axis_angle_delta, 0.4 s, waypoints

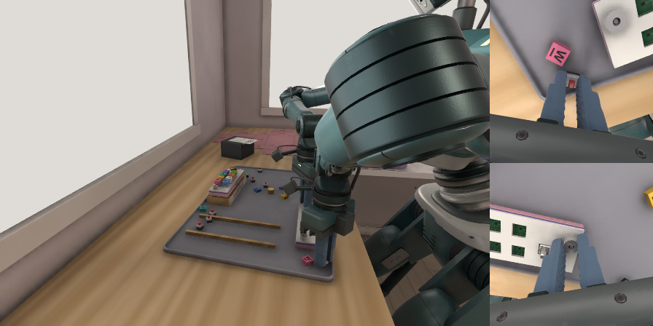R 289 -63 40, 0 1 -100, 33 -94 -1, 15. L 271 155 26, 0 0 -100, -69 -72 0, 13. Base. Camera 376 629 390, 11 -94 -33, -99 -12 0

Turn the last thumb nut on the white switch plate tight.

right rotation: 0.00 0.00 1.00 6.9; gripper: 0.0
left gripper: 0.0
base: 0.0 0.0 0.0
